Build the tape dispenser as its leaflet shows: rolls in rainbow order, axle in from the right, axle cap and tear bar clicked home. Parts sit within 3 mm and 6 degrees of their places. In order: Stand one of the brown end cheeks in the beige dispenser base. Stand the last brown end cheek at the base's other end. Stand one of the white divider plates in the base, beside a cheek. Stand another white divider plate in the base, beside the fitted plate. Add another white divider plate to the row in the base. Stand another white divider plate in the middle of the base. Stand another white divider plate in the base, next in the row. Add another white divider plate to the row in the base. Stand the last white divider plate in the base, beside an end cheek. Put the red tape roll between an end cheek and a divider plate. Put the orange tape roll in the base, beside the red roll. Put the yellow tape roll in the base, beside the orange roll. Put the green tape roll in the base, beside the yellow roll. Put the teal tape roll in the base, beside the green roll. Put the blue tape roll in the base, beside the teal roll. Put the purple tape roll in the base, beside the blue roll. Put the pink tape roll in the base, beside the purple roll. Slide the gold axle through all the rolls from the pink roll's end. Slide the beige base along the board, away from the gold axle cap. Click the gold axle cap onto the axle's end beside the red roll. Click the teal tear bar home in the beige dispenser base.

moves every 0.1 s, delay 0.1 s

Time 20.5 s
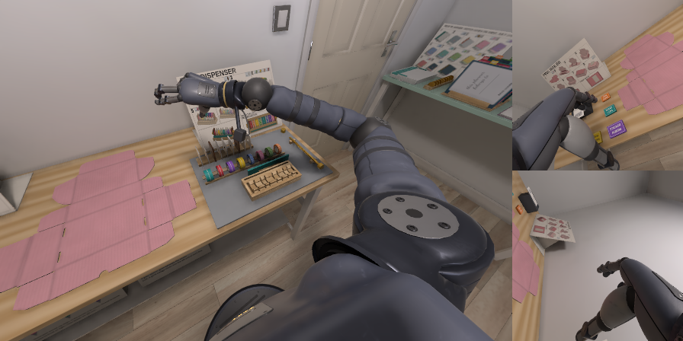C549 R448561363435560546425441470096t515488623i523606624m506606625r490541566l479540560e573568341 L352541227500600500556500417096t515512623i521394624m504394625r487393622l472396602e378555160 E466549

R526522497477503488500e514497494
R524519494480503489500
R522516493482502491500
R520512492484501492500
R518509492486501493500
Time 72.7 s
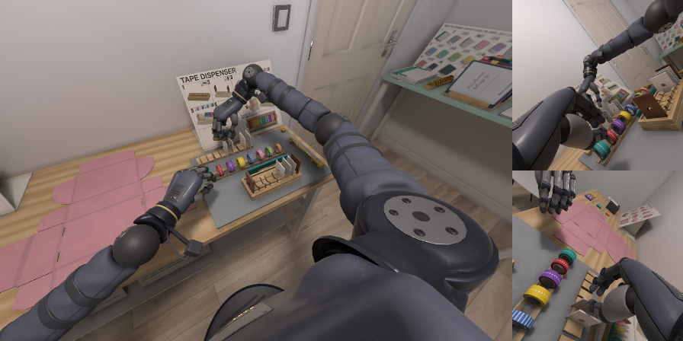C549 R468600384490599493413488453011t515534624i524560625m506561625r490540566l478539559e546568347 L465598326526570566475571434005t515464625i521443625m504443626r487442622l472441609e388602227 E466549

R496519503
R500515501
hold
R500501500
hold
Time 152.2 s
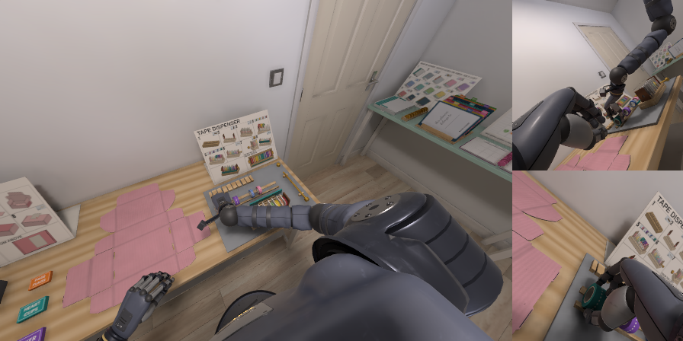C549 R455678351489597521454476586024t515518624i516572625m506544571r490540563l479539557e551621309 L430656273536562570472579445005t515463625i521443625m504443626r487442622l472441609e403605160 E466549

R501474501m500500497l500500498e505493510
R506463501500500499500m501500497r500500497l500500498e510490514
R515460501501500498500m501500497r500501497l500500498e517489512
R530470503502500497500e528487509
R543483504502500495500m500500497r500501498l500501498e537485506
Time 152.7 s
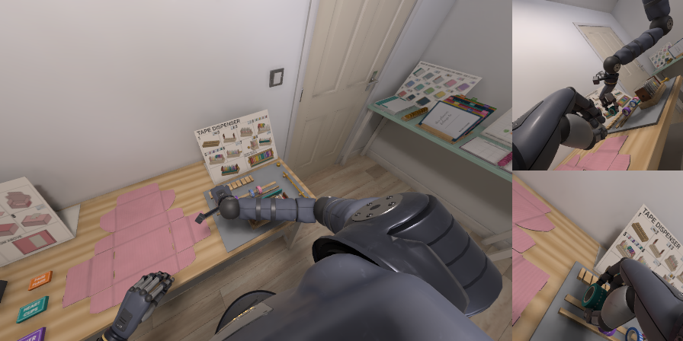C549 R460661352490597523454475585024t515519624i515572625m507544566r490541559l479540554e560616315 L430656273536562570472579445005t515463625i521443625m504443626r487442622l472441609e403605160 E466549

R549490504502500494500e541483503
R551492505503501494500e541480502
R550493505503501495500t500511498m500501498r500501498l500501499e541476501
R549494504503500495500e540474500
R548494501503500495500e538472499
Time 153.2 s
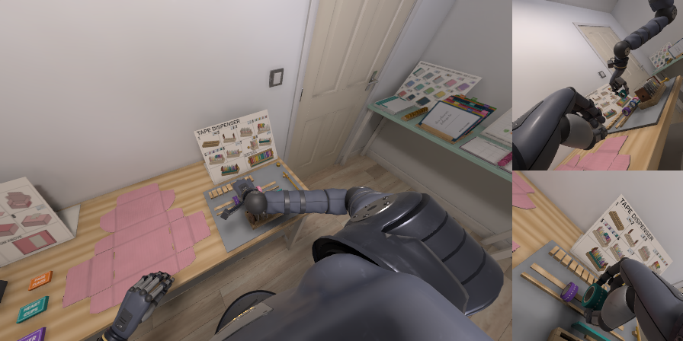C549 R488656354500596528452476584025t515519624i515572625m507544563r490542557l478541552e582604316 L430656273536562570472579445005t515463625i521443625m504443626r487442622l472441609e403605160 E466549

R545495496502501495500
R537498489502501496500
R528500482
R519501479500500499500
R512502482500500499500
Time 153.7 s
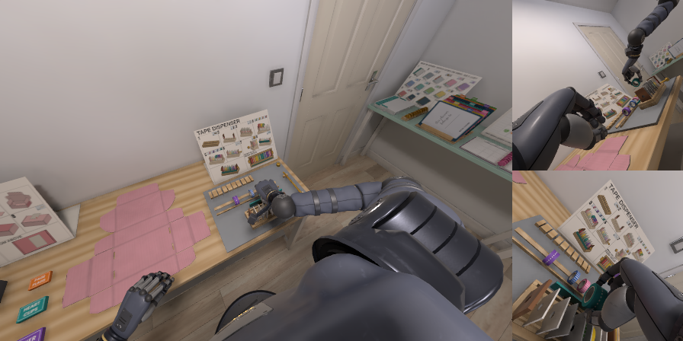C549 R508654348506595531451476584025t515519624i515572625m507545562r490542556l478542551e596592312 L430655273536562570472579445005t515463625i521443625m504443626r487442622l472441609e403605160 E466549

R506502490
hold
hold
hold
R499501500
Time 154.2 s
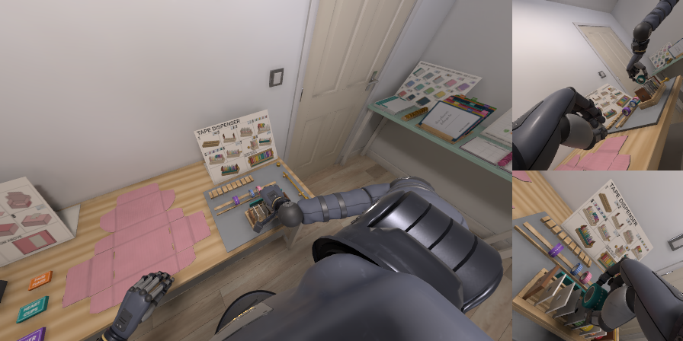C549 R511655345507595531451476584025t515519624i515572625m507545562r490542556l478542551e598592311 L430655273536562570472579445005t515463625i521443625m504443626r487442622l472441609e403605160 E466549

R499504499501501499500
R499505499501501498500
R499504500
R499503500
R498502498
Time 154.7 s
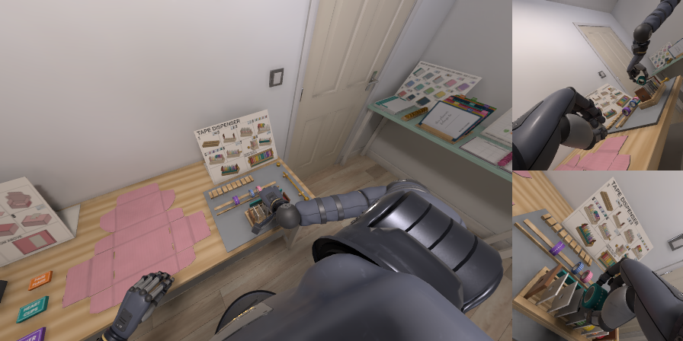C549 R510657345509594532451476584025t515519624i515572625m507545562r490542556l478542551e596595311 L430655273536562570472579445005t515463625i521443625m504443626r487442622l472441609e403605160 E466549

R496501497
R496501498500500501500
R500503500498500504500
R503504501496500506500
R504504502496500507500
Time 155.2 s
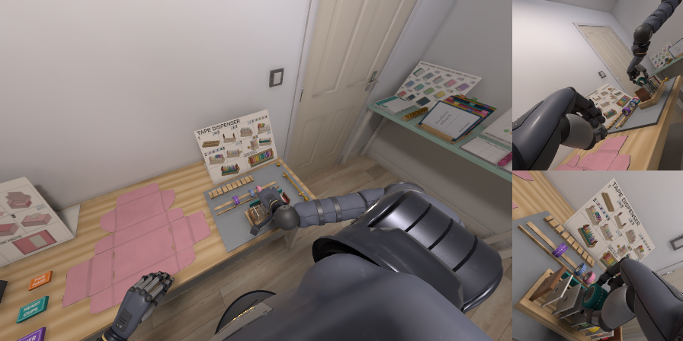C549 R509658344505595530452476585025t515519624i515572625m507545562r490542556l478542551e597594310 L430655273536562570472579445005t515463625i521443625m504443626r487442622l472441609e403605160 E466549

R503505502496500507500
R503504501497500505500
R501501500
R500499500500500501500
hold
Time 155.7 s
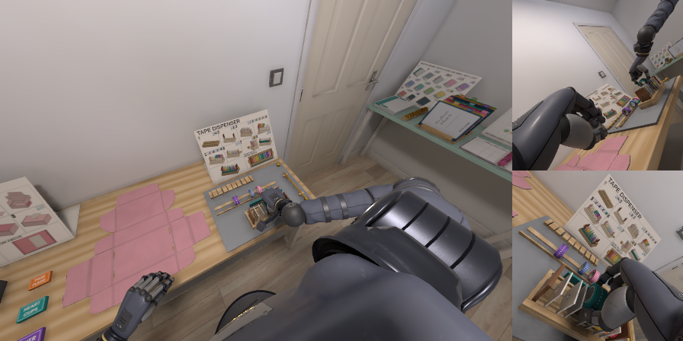C549 R510660344497597525455476586025t515519624i515572625m507545562r490542556l478542551e599591310 L430655273536562570472579445005t515463625i521443625m504443626r487442622l472441609e403605160 E466549

R500500500
R501505501499501501500
R503511502498501504500
R502515501498500504500
R501518500499500502500e498505498
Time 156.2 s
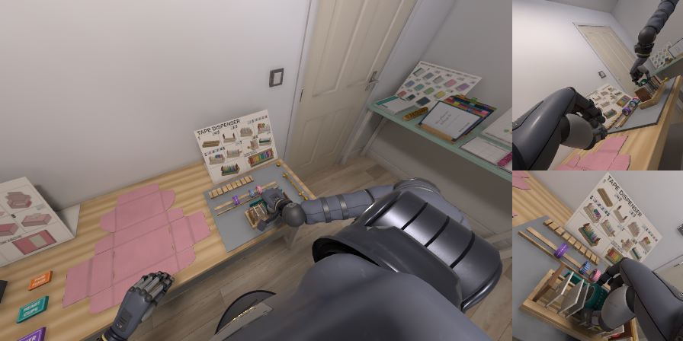C549 R511663345493597523456476587025t515519624i515572625m507545562r490542556l478542551e600592309 L430655273536562570472579445005t515463625i521443625m504443626r487442622l472441609e403605160 E466549

R500517500
R500515500i501490498r500501500
R500511499t500505499i500495499
Rt500499500i500501500r500499500
Rt500498500i500502500r500499500
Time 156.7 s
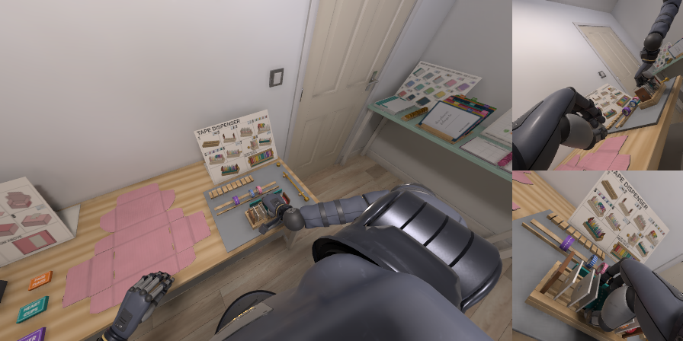C549 R510671345492597523456476587026t515518624i515573625m507545562r490543556l478542551e598595308 L430656273536562570472579445005t515463625i521443625m504443626r487442622l472441609e403605160 E466549

Rt500497500i500503500
Rt500496500i500503500
Rt500496500i500505500m500499503r500499502l500499502
Ri500505500m500499506r500499503l501498503
Rm500500507r500499507l501498505
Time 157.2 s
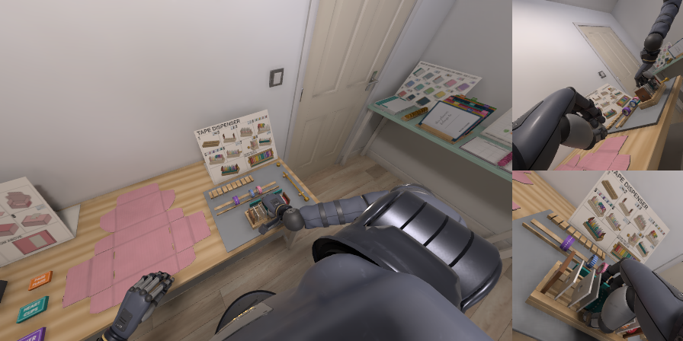C549 R510671344492597523456476587032t515514624i515577625m507544563r490541557l478541552e598595308 L430656273536562570472579445005t515463625i521443625m504443626r487442622l472441609e403605160 E466549

Rm500500506l500500504
Rm500500506l500500502
Rr500500502l500500502
Rr500500502
Rr500500502l500500502
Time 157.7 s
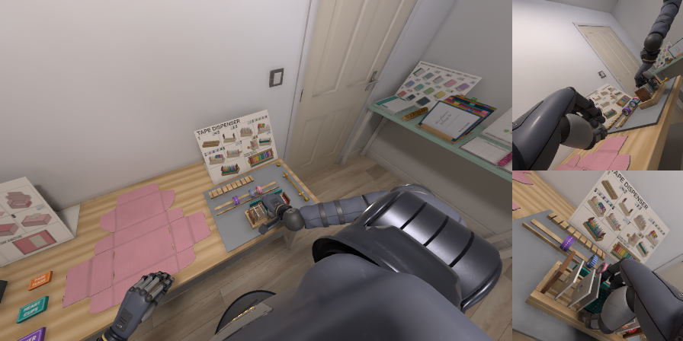C549 R510671345492597523456476587035t515512624i515581625m507544574r490540564l478540558e598595308 L430656273536562570472579445005t515463625i521443625m504443626r487442622l472441609e403605160 E466549

hold
hold
R500493500l501499501
R500483500
R500475500
R501472500i500501500
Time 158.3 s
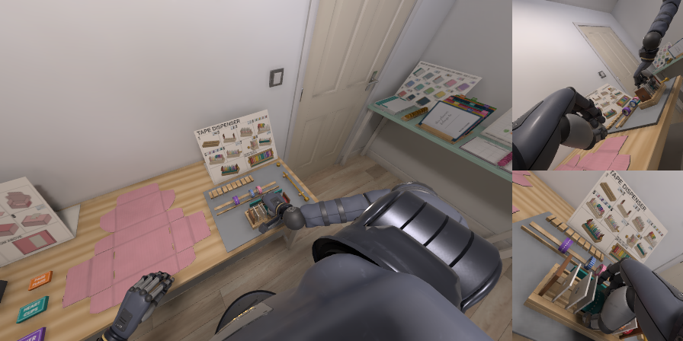C549 R510667344492597523456476587035t515512624i515581625m507544574r490540566l479539559e599593309 L430656273536562570472579445005t515463625i521443625m504443626r487442622l472441609e403605160 E466549

R498472504t500499500
R494474509
R487483519500499501500
R479496531500498501500e485508512
R474506537499498501500
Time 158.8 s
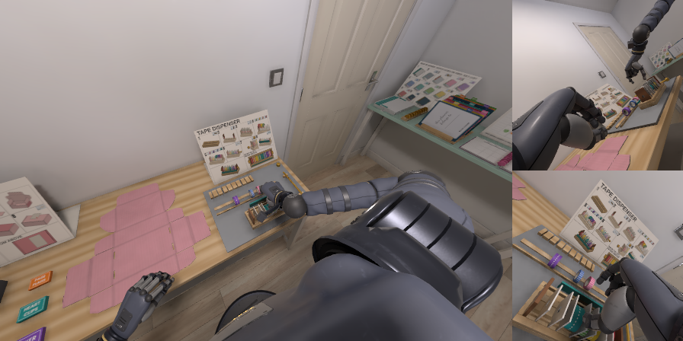C549 R508654349492597523456476587036t515512624i515582625m507544574r490540566l479539559e600587313 L430656273536562570472579445005t515463625i521443625m504443626r487442622l472441609e403605160 E466549

R473512539499499502500
R477521535499499502500
R481531529
R487536521
R494535511
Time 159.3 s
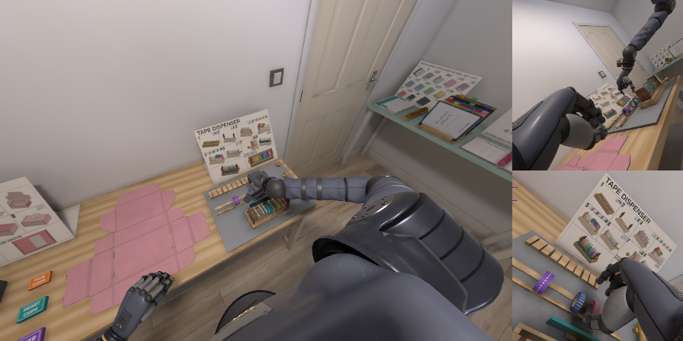C549 R494665370489597521454477586036t515512624i515582625m507544574r490540566l479539559e584601317 L430655273536562570472579445005t515463625i521443625m504443626r487442622l472441609e403605160 E466549

R498530504e489513495
R500525500e492510495
R501516499
R501507499
hold
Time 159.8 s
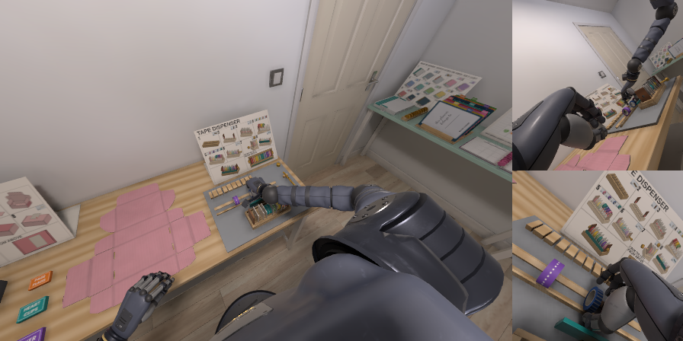C549 R493678372489597521454476586036t515512624i515582625m507544574r490540566l479539559e580606315 L430656273536562570472579445005t515463625i521443625m504443626r487442622l472441609e403605160 E466549

hold
Rt500501500i500499500
Rt500505500i500495500
hold
Rt500505500i500495500
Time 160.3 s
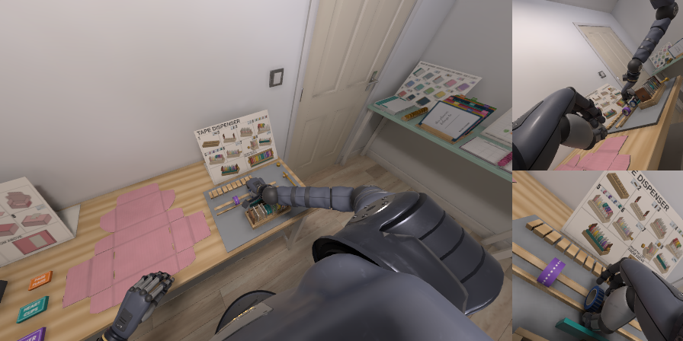C549 R493678372489597521454476586032t515514624i515579625m507544574r490540566l479539559e580606315 L430656273536562570472579445005t515463625i521443625m504443626r487442622l472441609e403605160 E466549

Rt500504500i500495500
hold
Rt500503500i500496500
Rt500502500i500498500
Rt501506499i501494499m500500498r500500499l500501499
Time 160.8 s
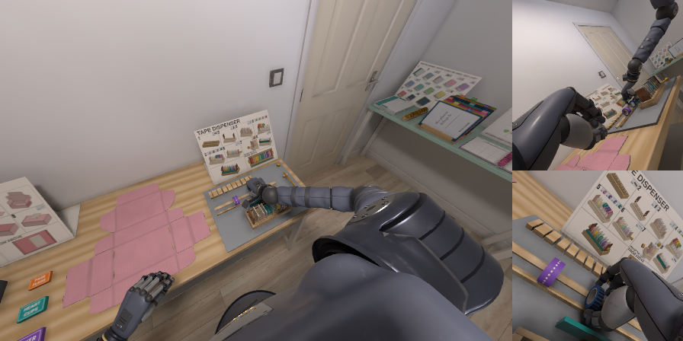C549 R493678372489597521454476586026t515517624i515574625m507544574r490540566l479539559e580606315 L430656273536562570472579445005t515463625i521443625m504443626r487442622l472441609e403605160 E466549

Rt501511498i501490498m500500497r500500497l500500497
Rm500500497l501500497
R500493500t501512498i501489498m500500497r500500497l501500497
R500482500m500500497r500500497l501501498
R501470498501500499500m500500497l500500498
R502460494501500498500m500500497r500500497l500500498
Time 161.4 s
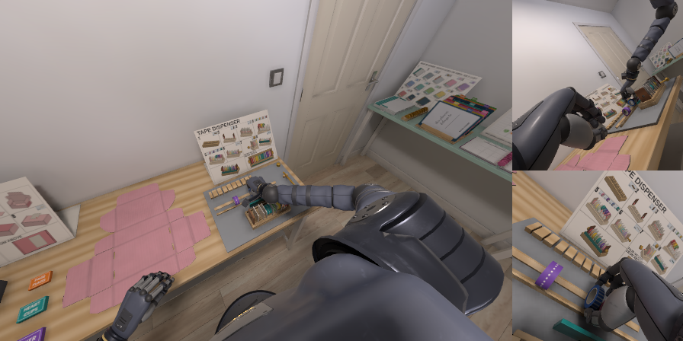C549 R493673371489597521454476586024t515519624i515573625m507544569r491540561l479540555e582603317 L430656273536562570472579445005t515463625i521443625m504443626r487442622l472441609e403605160 E466549

R504461482503500495500
R508470469506500489500m500500497r500501497l500501498e510490501
R512481461507500487500e506496498
R513488459506501489500m500500497r499501498l500501498
R513494462504501492500
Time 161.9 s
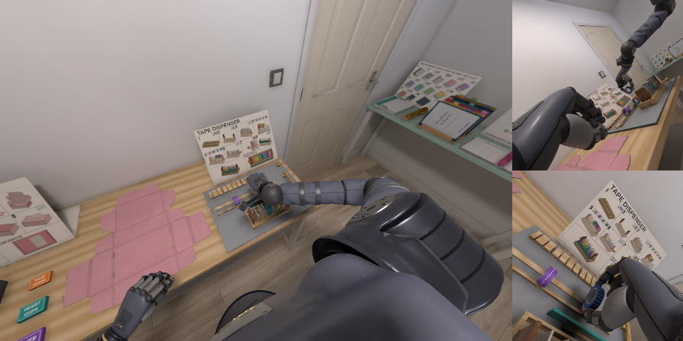C549 R498656357504595530451476584024t515519624i515573625m507544565r491541558l479540552e588599316 L430656273536562570472579445005t515463625i521443625m504443626r487442622l472441609e403605160 E466549

R514498467503500494500
R513502473m500501499r500502499l500501499
R511503477
R507502485
hold
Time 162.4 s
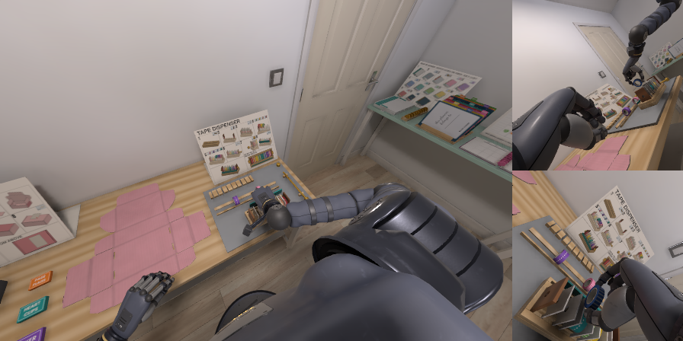C549 R504656343510594534450476583025t515519624i515573625m507545563r490542556l478542551e591599312 L430656273536562570472579445005t515463625i521443625m504443626r487442622l472441609e403605160 E466549

hold
hold
R500502500500500499500
R499504500500501498500
R499504500
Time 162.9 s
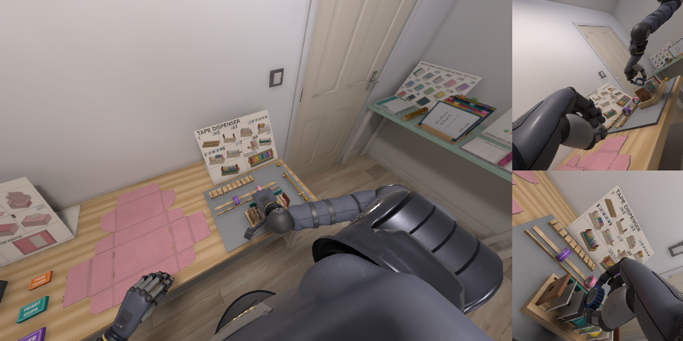C549 R505656341512593534450476583025t515519624i515573625m507545562r490543556l478542551e591600311 L430656273536562570472579445005t515463625i521443625m504443626r487442622l472441609e403605160 E466549

R499503500
R498502499t500511498i502488498
R497502498
R497502498499500502500
R500503500496500506500
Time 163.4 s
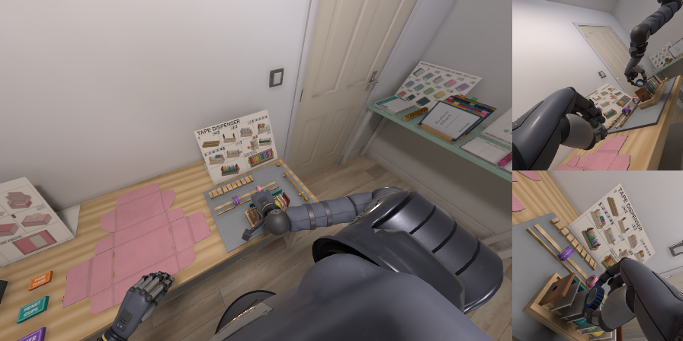C549 R503658341512594533450477583025t514519624i516573625m507545562r490543556l478542551e590602311 L430656273536562570472579445005t515463625i521443625m504443626r487442622l472441609e403605160 E466549

R504504502495500509500e512485503
R505504502495500509500
R504503502496500509500
R503502502497500506500
hold
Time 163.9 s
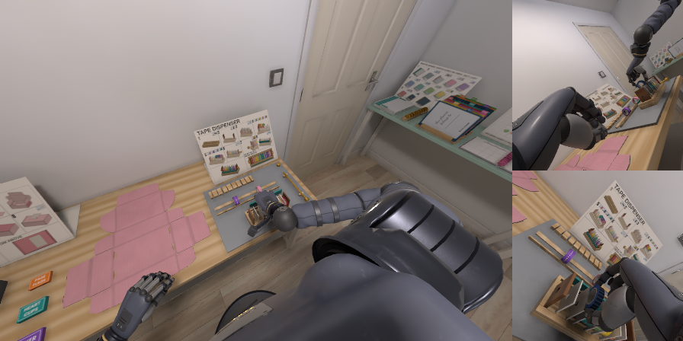C549 R504660341497597526454476585025t514519624i516573625m507545562r490543556l478542551e595595311 L430656273536562570472579445005t515463625i521443625m504443626r487442622l472441609e403605160 E466549

hold
R503507501498502504500
R505514502496503508500
R503517502
R501517501
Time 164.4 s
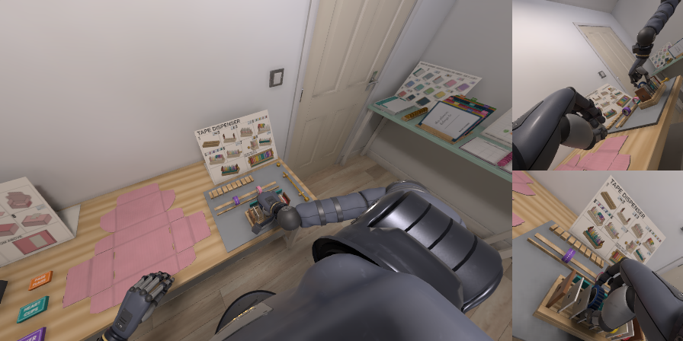C549 R506664342491597522458477588025t514519624i516573625m507545562r490543556l478542551e597595310 L430656273536562570472579445005t515463625i521443625m504443626r487442622l472441609e403605160 E466549

R500517499t502511499i500489498
R500514499t501508499i500492499
R500508500t500503500i500497500
Rt499499500i501501500
Rt500498500i501502500
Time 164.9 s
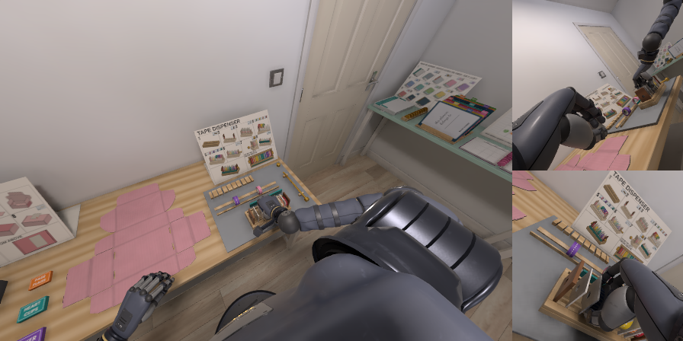C549 R506671342490597522458476587026t515518624i515574625m507545562r490543556l478542551e596598308 L430656273536562570472579445005t515463625i521443625m504443626r487442622l472441609e403605161 E466549

Rt500497500i501503500
Rt500496500i500504500
Rt500496500i499505500m500499505r500500503l500499504
Rr500499504l500499503
Rt501498500m499499510r500498507l501498506
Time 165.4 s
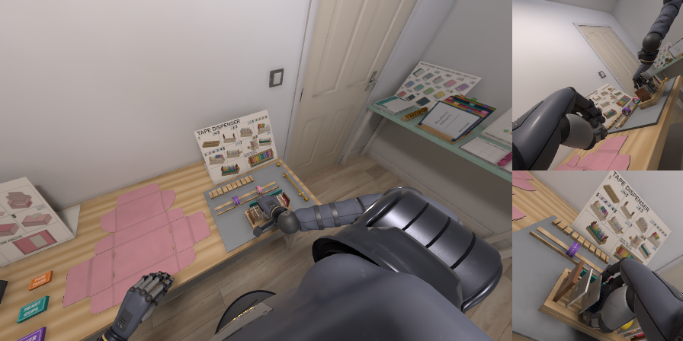C549 R506671342490597522458476587033t514514624i515579625m507544565r490542558l478541553e596598308 L430656273536562570472579445005t515463625i521443625m504443626r487442622l472441609e403605161 E466549

Ri500501500m499500508l500499503
Ri500501500m499500508r500501503l500500503
Rm500501509r500500502l500500502
Rm500501509r500500502
Rm500502510r500499502
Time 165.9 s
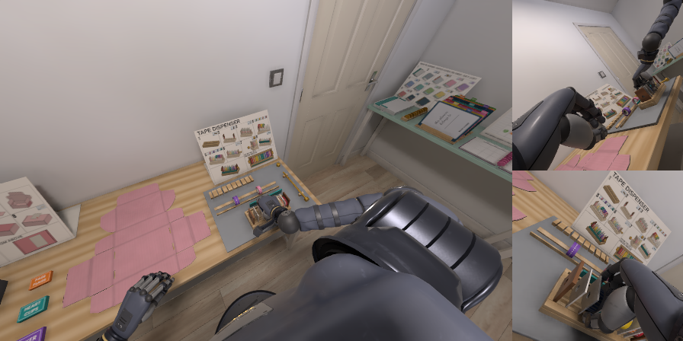C549 R505670342490597522458476587035t515512624i515581625m506543571r490541564l478540558e596598309 L430656273536562570472579445005t515463625i521443625m504443626r487442622l472441609e403605161 E466549

Rm500502510l500500501
hold
R501504501
R501495501
R501484501m499501506
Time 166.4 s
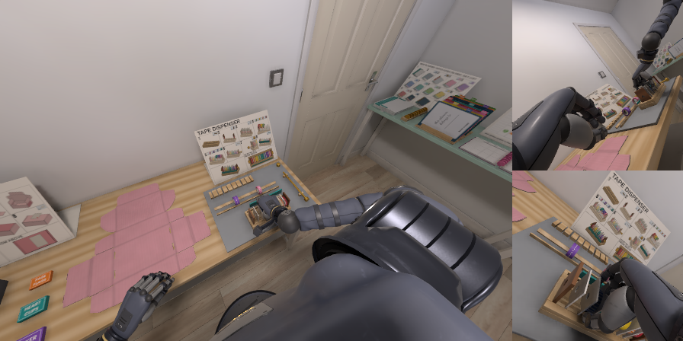C549 R505669342490597522458476587035t515512624i515581625m507544576r490540566l478540559e596598309 L430656273536562570472579445005t515463625i521443625m504443626r487442622l472441609e403605161 E466549

R500474501m500499500
R498469500i500501500m500498495e504485510
R491472504m500499493e498491511
R482478509
R469490516500499500500
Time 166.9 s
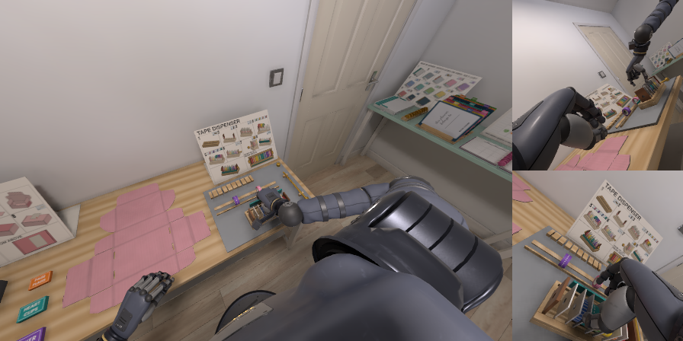C549 R503655344490597522458476587035t515512624i515582625m506544576r490540566l478540559e595593314 L430656273536562570472579445005t515463625i521443625m504443626r487442622l472441609e403605161 E466549

R458501522500498500500
R455508524500498500500
R456513523500498501500e460523509
R463523522e463520507
R471532521500499500500
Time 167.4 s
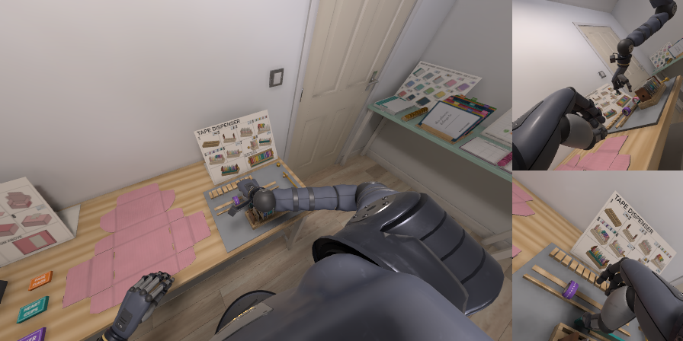C549 R480659355489597521455477586036t515512624i515582625m506544575r490540566l478540559e575607318 L430656273536562570472579445005t515463625i521443625m504443626r487442622l472441609e403605160 E466549

R483536516
R493536510
R499532503
R501524500
R501513499
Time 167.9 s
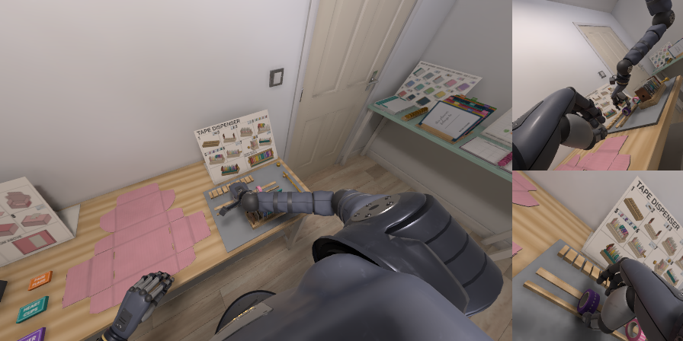C549 R474676361490597520454477586036t515512624i515582625m506544575r490541566l478540559e567613315 L430655273536562570472579445005t515463625i521443625m504443626r487442622l472441609e403605160 E466549

hold
hold
R501500500
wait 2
Rt500505500i500495500
hold
